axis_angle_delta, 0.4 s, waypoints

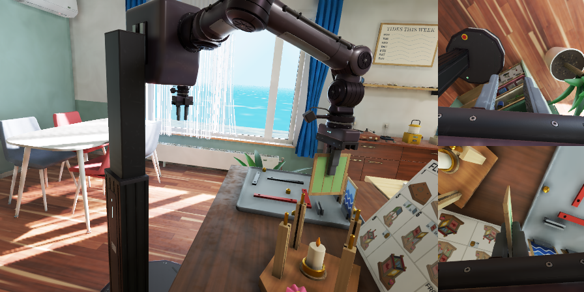R 198 -637 210, 0 1 -100, 50 86 0, 3. L 299 235 217, 0 0 -100, 100 1 0, 36. Base. Camera -471 -902 422, 66 71 -25, 74 -67 7

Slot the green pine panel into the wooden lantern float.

right position: -7.6 -3.9 4.0; rotation: 0.00 0.00 -1.00 32.2; gripper: 0.0
left position: 0.0 0.0 0.0; rotation: -0.90 0.42 -0.10 0.5
base: 0.0 0.0 0.0
